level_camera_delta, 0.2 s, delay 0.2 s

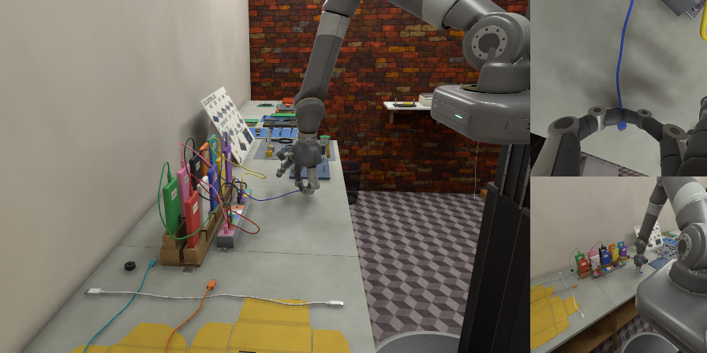R 118 507 1238, -3 100 6, -39 -7 92, 0, tips 0 -7 158, 30 127 155, 0 12 162, -30 125 157. Base. Camera 1338, 0 34 94, 100 1 0

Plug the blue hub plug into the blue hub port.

R481479480490509519500t500510493i500500500m500489495r500501499
